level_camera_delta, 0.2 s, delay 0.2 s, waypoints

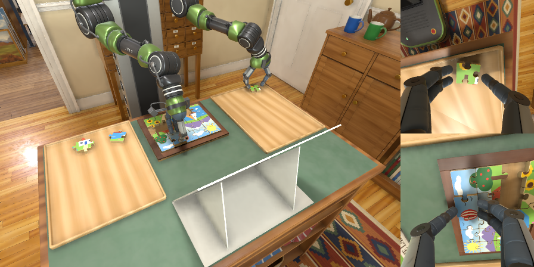R -69 531 575, -1 100 0, -47 0 88, 35, tips 0 -26 146, 12 26 147, -12 26 147. L 269 547 947, -1 100 1, 98 1 18, 52, tips 0 35 145, 12 -34 146, -12 -34 146. Base. Camera 585, 1 68 74, 100 -2 0

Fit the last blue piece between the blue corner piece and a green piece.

R502496500500500500483t500510500i500491500m500491500 L500501499500500500501t500500500i500500500m500500500 B500500500
